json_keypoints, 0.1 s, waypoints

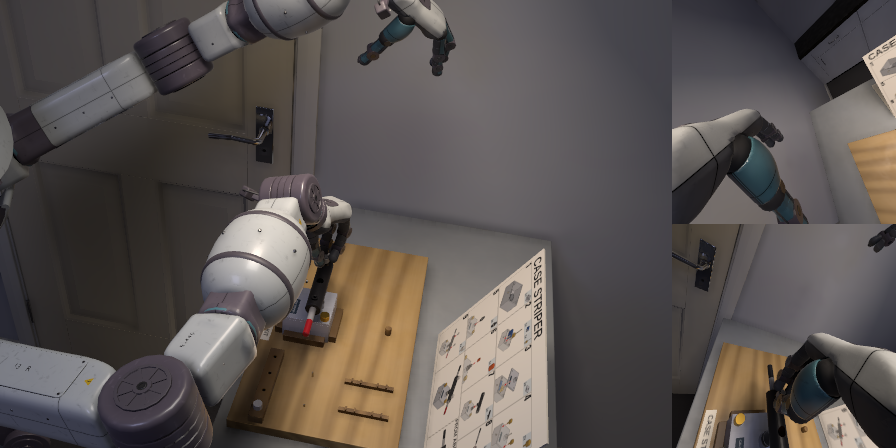R 784 23 167, 6 5 -100, 74 67 8, 5, tips 22 42 153, 34 68 155, 10 67 155. L 939 195 477, -16 34 -93, -99 -4 16, 119, tips 21 14 152, 30 -130 154, 6 -130 154. Base. Camera 548 -1090 1157, 17 76 -63, 98 -17 6
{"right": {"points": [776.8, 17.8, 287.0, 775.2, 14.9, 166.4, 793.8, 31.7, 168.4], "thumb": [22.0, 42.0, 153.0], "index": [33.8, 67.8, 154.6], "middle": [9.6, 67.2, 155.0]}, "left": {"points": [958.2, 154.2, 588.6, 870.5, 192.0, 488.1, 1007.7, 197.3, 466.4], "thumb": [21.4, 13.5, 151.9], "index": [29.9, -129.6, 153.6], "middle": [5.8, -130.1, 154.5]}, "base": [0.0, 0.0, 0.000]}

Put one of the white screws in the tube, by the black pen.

{"right": {"points": [775.6, 21.2, 286.9, 775.8, 19.8, 166.5, 794.3, 27.2, 168.1], "thumb": [21.8, 50.5, 151.1], "index": [32.6, 62.6, 153.5], "middle": [9.0, 61.8, 152.6]}, "left": {"points": [958.0, 156.1, 588.5, 870.5, 192.9, 487.3, 1007.8, 197.6, 465.9]}, "base": [-0.1, 0.0, 0.000]}
